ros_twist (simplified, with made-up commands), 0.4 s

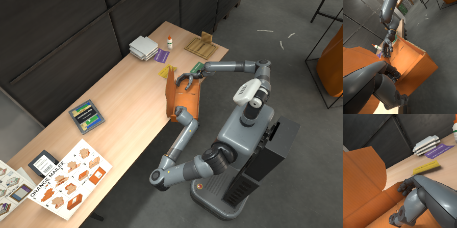R 562 -240 945, 4 93 -36, 99 -7 -9, 62, tips 17 7 124, 27 86 125, 6 86 125, -16 86 121. L 426 -11 956, 23 12 -97, -47 88 0, 35, tips 17 -21 123, 26 -72 125, 6 -74 124, -15 -73 121. Base. Camera 11 598 2237, 32 -40 -86, -82 -57 -4

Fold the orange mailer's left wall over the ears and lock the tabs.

right_twist: {linear: {x: 0.001, y: 0.000, z: 0.000}, angular: {x: 0.00, y: 0.00, z: 0.00}}
right_gripper: {position: 0.062}
right_thumb: {thumb_x: 0.000, thumb_y: 0.000, thumb_z: 0.000}
right_index: {index_x: 0.000, index_y: 0.000, index_z: 0.000}
right_middle: {middle_x: 0.000, middle_y: 0.000, middle_z: 0.000}
right_ring: {ring_x: 0.000, ring_y: 0.002, ring_z: -0.001}
left_twist: {linear: {x: 0.001, y: -0.001, z: -0.031}, angular: {x: 0.00, y: 0.00, z: 0.00}}
left_gripper: {position: 0.018}
left_thumb: {thumb_x: 0.000, thumb_y: -0.015, thumb_z: 0.000}
left_index: {index_x: -0.002, index_y: 0.019, index_z: 0.000}
left_middle: {middle_x: 0.000, middle_y: 0.019, middle_z: 0.000}
left_ring: {ring_x: 0.004, ring_y: 0.018, ring_z: 0.000}
cmd_vel: {linear: {x: 0.000, y: 0.000}, angular: {z: 0.000}}
